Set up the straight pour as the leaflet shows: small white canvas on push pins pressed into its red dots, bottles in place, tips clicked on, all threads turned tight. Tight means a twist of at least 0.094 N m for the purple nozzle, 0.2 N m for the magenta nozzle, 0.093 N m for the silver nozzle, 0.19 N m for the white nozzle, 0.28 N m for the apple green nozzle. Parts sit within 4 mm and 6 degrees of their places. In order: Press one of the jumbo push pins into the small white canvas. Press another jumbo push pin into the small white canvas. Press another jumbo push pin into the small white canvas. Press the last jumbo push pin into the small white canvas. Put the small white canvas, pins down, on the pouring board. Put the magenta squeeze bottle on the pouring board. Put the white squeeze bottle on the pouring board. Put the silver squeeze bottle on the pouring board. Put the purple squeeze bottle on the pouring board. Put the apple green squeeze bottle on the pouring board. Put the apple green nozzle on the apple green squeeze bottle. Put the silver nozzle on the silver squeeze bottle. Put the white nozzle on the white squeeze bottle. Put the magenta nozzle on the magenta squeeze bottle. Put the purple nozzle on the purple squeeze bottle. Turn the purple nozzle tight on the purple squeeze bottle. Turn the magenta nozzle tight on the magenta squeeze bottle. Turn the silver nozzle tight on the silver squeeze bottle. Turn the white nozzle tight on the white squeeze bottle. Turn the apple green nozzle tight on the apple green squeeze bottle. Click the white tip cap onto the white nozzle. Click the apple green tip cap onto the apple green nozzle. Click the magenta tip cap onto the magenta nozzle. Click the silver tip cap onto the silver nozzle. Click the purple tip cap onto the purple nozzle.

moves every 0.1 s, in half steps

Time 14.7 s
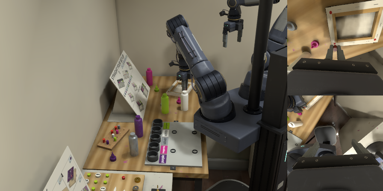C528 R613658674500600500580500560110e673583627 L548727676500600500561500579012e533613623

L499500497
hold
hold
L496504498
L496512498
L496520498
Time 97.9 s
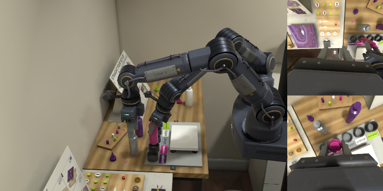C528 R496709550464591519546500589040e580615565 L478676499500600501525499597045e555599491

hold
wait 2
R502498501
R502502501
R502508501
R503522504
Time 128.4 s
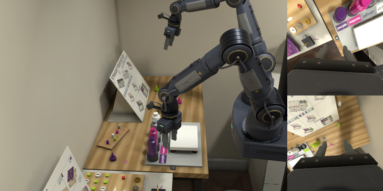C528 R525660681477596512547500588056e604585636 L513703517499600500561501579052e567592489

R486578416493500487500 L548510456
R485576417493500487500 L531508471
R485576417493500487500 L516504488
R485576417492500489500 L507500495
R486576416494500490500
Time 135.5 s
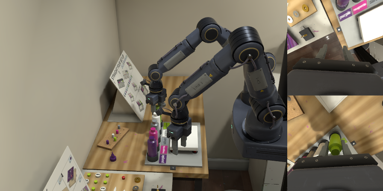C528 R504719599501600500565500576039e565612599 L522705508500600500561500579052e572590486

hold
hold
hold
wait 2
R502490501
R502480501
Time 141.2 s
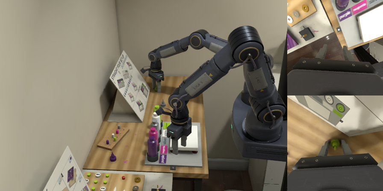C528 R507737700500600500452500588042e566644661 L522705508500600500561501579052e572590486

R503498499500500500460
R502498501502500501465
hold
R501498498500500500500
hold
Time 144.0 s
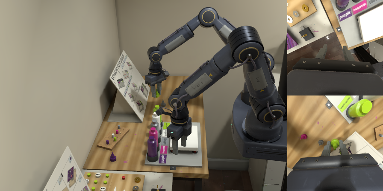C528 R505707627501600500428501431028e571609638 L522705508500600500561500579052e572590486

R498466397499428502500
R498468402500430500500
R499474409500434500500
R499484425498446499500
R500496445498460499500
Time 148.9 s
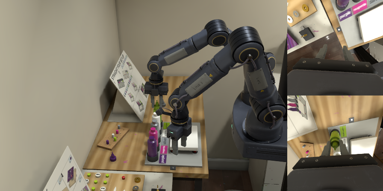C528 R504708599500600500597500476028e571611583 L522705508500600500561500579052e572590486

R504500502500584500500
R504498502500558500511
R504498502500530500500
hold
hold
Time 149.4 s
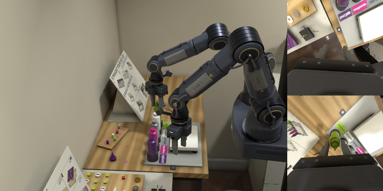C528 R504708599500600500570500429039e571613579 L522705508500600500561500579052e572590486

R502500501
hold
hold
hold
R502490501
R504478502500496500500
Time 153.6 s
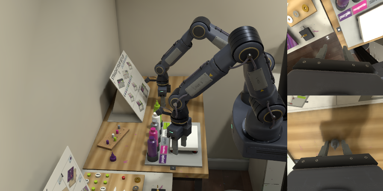C528 R514737653500600500513500599042e562619633 L522705508500600500561500579052e572590486

R503498499500500500464
hold
hold
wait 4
R500492500
R501480498500498500500
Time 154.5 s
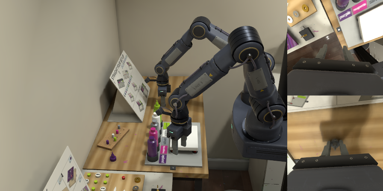C528 R514737653500600500513500599028e562619633 L522705508500600500561500579052e572590486

R503462486500486500500
R507448470499468502500
R512438448500442500500
R515432429500422500500
R515430413500408500500
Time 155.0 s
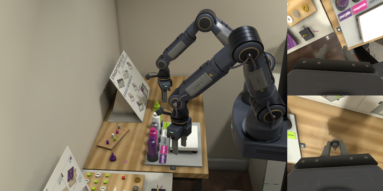C528 R516725646500600500484500599028e569608630 L522705508500600500561500579052e572590486

R516430406500402500500
R515434408500400500500
R512438405500396500500
R507450402500396500500
R501462396500392500500
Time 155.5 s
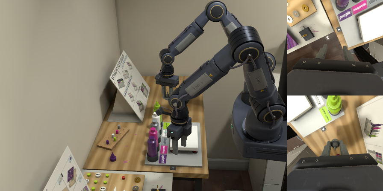C528 R519709622500600500413500550028e578598626 L522705508500600500561500579052e572590486

R494474397500392500500e493502478
R489480397498392499500e484510475
R481482395498390499500
R472484399499392502500
R459484402499390502500
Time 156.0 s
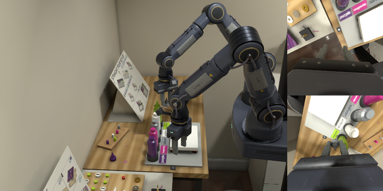C528 R515702592501600500414501448028e574601621 L522705508500600500561500579052e572590486

R452484407500390500500
R446484410500390500500
R447488417499396502500
R455496431497414501500
R469506452497438501500
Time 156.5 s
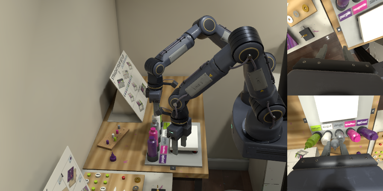C528 R502699570501600501489501401028e562614612 L522705508500600500561500579052e572590486

R484512475499466502500
R494512490499484502500
R501508498
hold
hold
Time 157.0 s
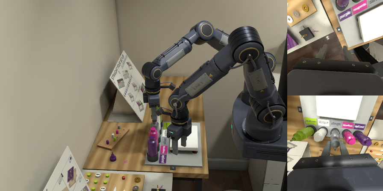C528 R499702566500600500506500400028e560618610 L522705508500600500561500579052e572590486

hold
R502504501
R504510500
R504520500
R504526500500504500500
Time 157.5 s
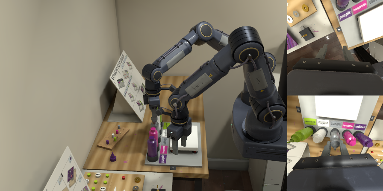C528 R499704566500600500505500400028e559619609 L522705508500600500561500579052e572590486

R504526502500520500500
R504520502500542500500
R502510501500572500500
R502510501500594500500
R502510501500606500500
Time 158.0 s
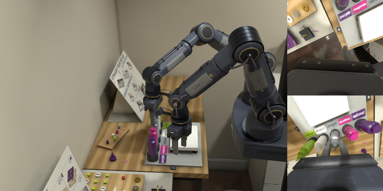C528 R499707566501600500452501412028e559619606 L522705508500600500561500579052e572590486

R504510502500610500500
R504510502500612500500
R504510502500612500500
R504510502500610500500
R504510502500612500500e509494466
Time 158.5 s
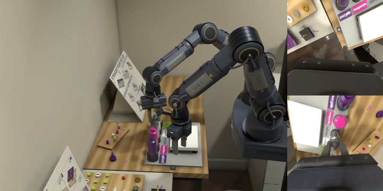C528 R499707566500600500400500491028e562616601 L522705508500600500561500579052e572590486

R504510502500612500500
R504510502500610500500
R504510502500610500500
R504510502501612498500
R504510502501610498500
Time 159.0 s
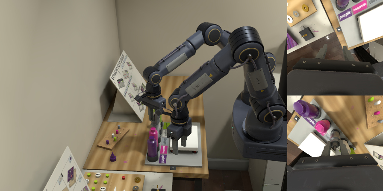C528 R499708566500600499437500578028e565614593 L522705508500600500561500579052e572590486

R504510502500612500500
R504510502500610500500
R504510502500614500500
R504510502501612498500
R504510502500612500500
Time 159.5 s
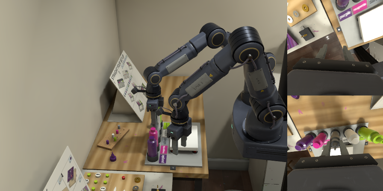C528 R499708566500600500529500596028e567614586 L522705508500600500561500579052e572590486

R504510502500612500500
R504510502500610500500
R504510502500612500500
R504510502500612500500
R504510502500610500500e505516464
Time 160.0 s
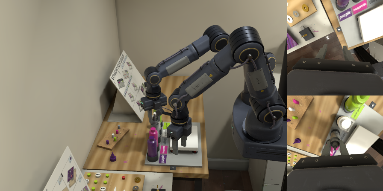C528 R499708566499600500595500530028e570616579 L522705508500600500561500579052e572590486

R504508502500610500500e505518464
R504506502500610500500e506516467
R504502502500604500500
R504500502500584500500
R504498502500560500511
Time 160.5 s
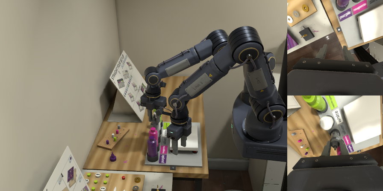C528 R499708566500600501585500448028e572618572 L522705508500600500561500579052e572590486

R504498502500532500500
hold
hold
hold
hold
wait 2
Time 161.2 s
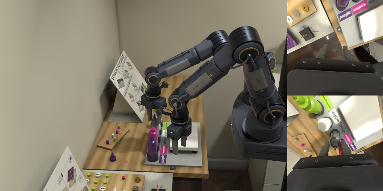C528 R499708566500600501580500441039e572619571 L522705508500600500561500579052e572590486

R504492502 L502490501
R504482505500498500500 L502480501
R505466516500488500500 L504466502
R508454532500474500500 L504456502
R513450552500456500500 L503458504
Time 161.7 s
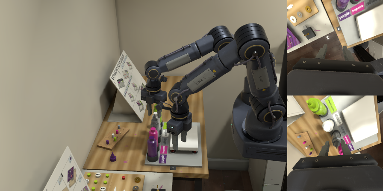C528 R500701570500600501587500451039e573615573 L522698508499600500561500579052e576588486

R519452571500442500500 L503468504
R521464584498432499500 L502484501
R522476591498426499500
R522486591500426500500
R523488594500424500500
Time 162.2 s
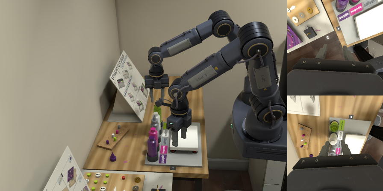C528 R505694592500600500599500510039e576603588 L522695508500600500561500579052e579587486

R523490594500424500500
R523492594500424500500
R522492591500426500500e509482564
R522492591500424500500
R522492591500424500500
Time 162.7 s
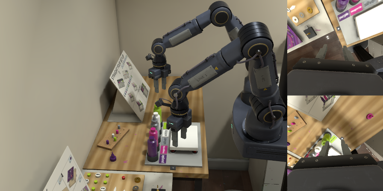C528 R510692615500600500571500571039e579596606 L522696508500600500561500579052e579587486

R521492593500426500500
R521492584500432500500
R518492573500442500500
R514494550500458500500
R509496530500474500500
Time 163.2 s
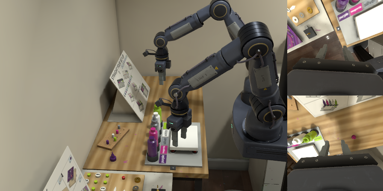C528 R514690633500600499531500595039e582594622 L522695508500600500561500579052e579587486

R506498514
hold
hold
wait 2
B501500499
B506499496
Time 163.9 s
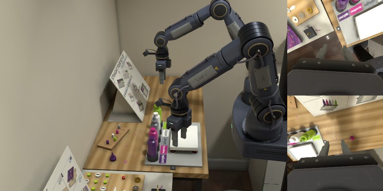C528 R514690634500600500526500597039e582594623 L522695508500600500561500579052e579587486

L502498501 B517498489
B530496480
B542494471
B552492465
B558491461
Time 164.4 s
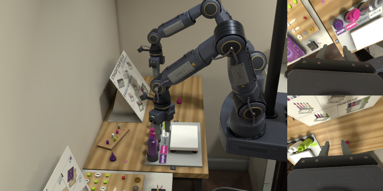C528 R505690650500600500533500594039e572595633 L503695524500600500567500574052e558587498

B564489457
B565489456
B565489456
B563490457
B557491461
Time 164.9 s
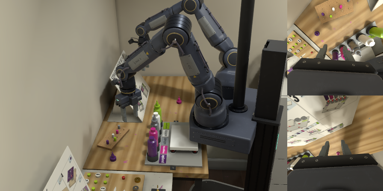C528 R491690684500600499548500588039e554594657 L469695560500600500578500563052e519587525

B547492468
B538494474
B526496482
B514498490
hold
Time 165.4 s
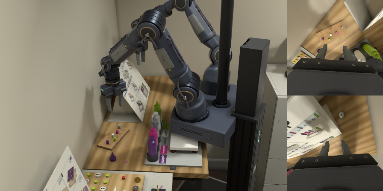C528 R485691703500600499555501584039e547594670 L454695581500600500583500556052e502586542

hold
hold
hold
hold
hold
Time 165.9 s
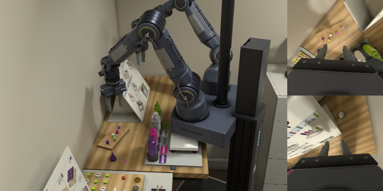C528 R486691703500600499555500584039e547594671 L454695580500600500583500556052e501587542

hold
R503490499 L503492499
R501480498500498500500 L501486498500498500500
R500456496500494500500 L495488488500492500500
R498434490501486503503 L487498477500484500500
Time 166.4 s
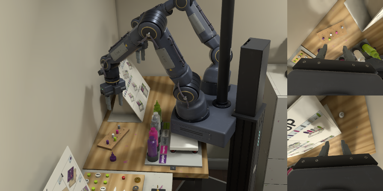C528 R485686702500600499553500585039e548593670 L454694580500600500581500558052e502586541

R494412486501478503500 L477518458500472500500
R492398480501470503500 L467536446500464500500
R489390478501466503500 L462548439500460500500
R488392476501466503500 L466546445500462500500
R488398480503466504500 L477534458500472500500
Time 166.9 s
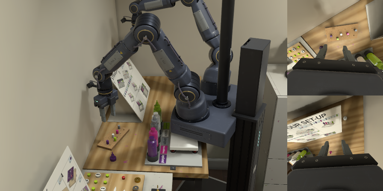C528 R483661697498600500530501595042e556588668 L446702567500600500561500579052e496590541

R485406485502464505500 L485520472499482502500
R479432500501464503500 L495508488499492502500
R470456514501464503500
R459482526500462504500
R457496534500462504500
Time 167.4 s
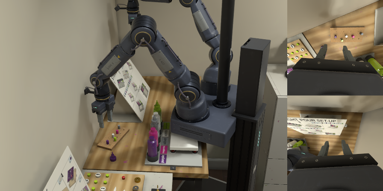C528 R476645698494600500498500600042e552591670 L443706563500600500554500584052e494591541

R464504542498462504500
R474508545500462504500
R490510549499462506500
R507510551499462506500
R516510556498462504500
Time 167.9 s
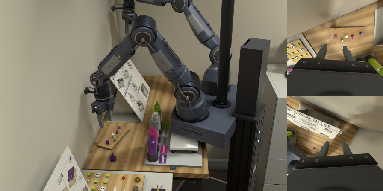C528 R470647708491600496468501595042e545599678 L443706563500600500554500584052e494591541

R519510558498462504500
R520512556498462504500
R520518551498462504500
R518534543498462504500 L503498499
R513554532498464504500
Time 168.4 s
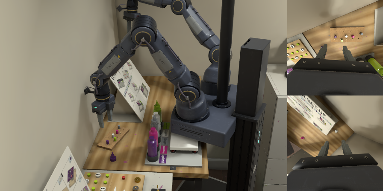C528 R474652723491599491435501576042e545605687 L443705563500600500554500584052e494591541

R508578515498466504500
R504596505498468504500
R501606498496468503500
R500608496496468503500
R500610496496468503500e484530517
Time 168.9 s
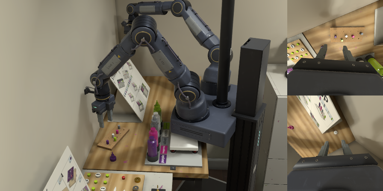C528 R474677725492599485416501554042e545609693 L443705563500600500554500584052e494591541

R503612495498468504500e480534517
R503612495499468502500e478544520
R501608494499470502500e479550523
R500610496496470503500e476556524
R500606496496472503500e476560524
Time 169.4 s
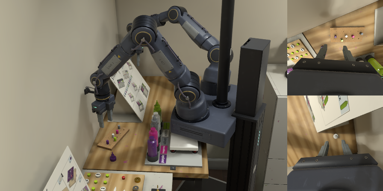C528 R474706724495598481404501528042e540620698 L443705563500600500554500584052e494591541

R502594496499476502500
R502576496499482502500
R501552498499488502500
R502528501
R502510501
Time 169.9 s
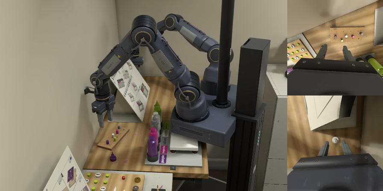C528 R474724723497598479401500513042e537631701 L443705563500600500554500584052e494591541

hold
hold
R503498499
R503500499
R503508499
R503518499
